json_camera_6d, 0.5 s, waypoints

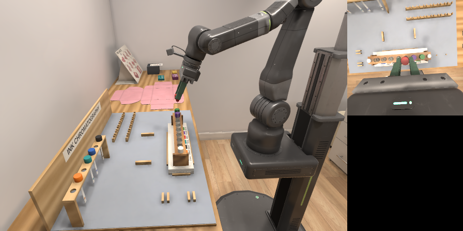R 19 -81 819, -35 84 42, -3 -46 89, 21. Base. Camera 539, -3 -89 -46
{"arm": {"position": [0.019, -0.081, 0.819], "rotation": [-0.937, -0.295, -0.185, -0.031, -0.458, 0.889], "gripper": 0.021}, "base": [0.000, 0.000, 0.000]}

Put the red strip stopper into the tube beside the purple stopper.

{"arm": {"position": [0.020, -0.043, 0.839], "rotation": [-0.935, -0.301, -0.188, -0.031, -0.459, 0.888], "gripper": 0.000}, "base": [0.000, 0.000, 0.000]}
